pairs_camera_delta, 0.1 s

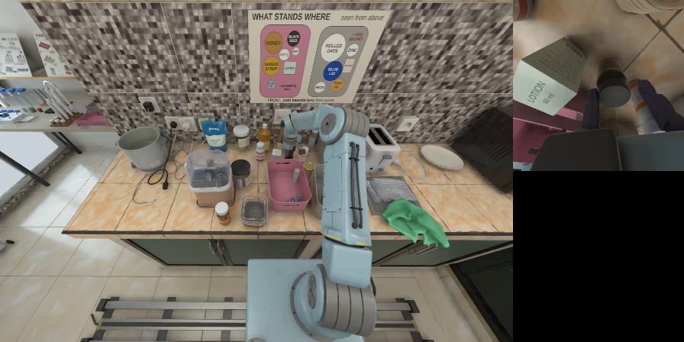R 164 -90 911, 0 66 75, 71 -53 46, 52. Base. Head 0 49. Camera 1557, 0 -66 -75

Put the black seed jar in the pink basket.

position x=+2 y=+0 z=+1
